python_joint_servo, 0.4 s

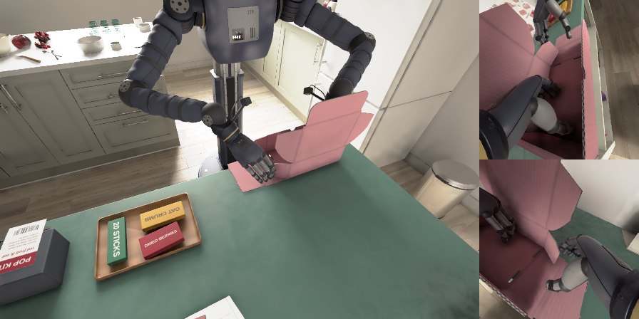R joints 41 44 -54 100 51 -44 39, 571 -118 902, 2 41 -91, 96 25 13, 69, tips 15 5 125, 21 89 126, 4 89 125, -12 89 121, -28 90 109. L joints 63 41 -82 95 72 -44 -6, 539 87 877, 2 0 -100, -51 86 -1, 75, tips 15 1 124, 21 -90 126, 4 -89 125, -13 -92 121, -27 -89 109. Torso joints 734. Base. Camera 1011 -368 1419, -67 26 -70, 36 93 0
right.servo_j([0.712, 0.764, -0.948, 1.751, 0.882, -0.773, 0.684])
right.gripper.move(0.069)
right.move_thumb(0.015, 0.005, 0.125)
right.move_index(0.021, 0.089, 0.126)
right.move_middle(0.004, 0.089, 0.125)
right.move_ring(-0.012, 0.089, 0.121)
right.move_little(-0.028, 0.090, 0.109)
left.servo_j([1.104, 0.712, -1.436, 1.665, 1.263, -0.776, -0.112])
left.gripper.move(0.075)
left.move_thumb(0.015, 0.001, 0.124)
left.move_index(0.021, -0.090, 0.126)
left.move_middle(0.004, -0.089, 0.125)
left.move_ring(-0.013, -0.092, 0.121)
left.move_little(-0.027, -0.089, 0.109)
torso.move(0.734)
base.move(0.000, 0.000, 0.000)

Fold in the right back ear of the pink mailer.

right.servo_j([0.586, 0.659, -0.938, 1.888, 0.488, -0.840, 0.895])
right.gripper.move(0.070)
right.move_thumb(0.015, 0.004, 0.125)
right.move_ring(-0.012, 0.090, 0.121)
right.move_little(-0.028, 0.092, 0.108)
left.servo_j([1.080, 0.710, -1.444, 1.641, 1.268, -0.753, -0.137])
left.gripper.move(0.060)
left.move_thumb(0.015, -0.010, 0.125)
left.move_index(0.021, -0.087, 0.126)
left.move_middle(0.004, -0.089, 0.126)
left.move_little(-0.028, -0.093, 0.108)
torso.move(0.733)
base.move(0.000, 0.000, -0.001)
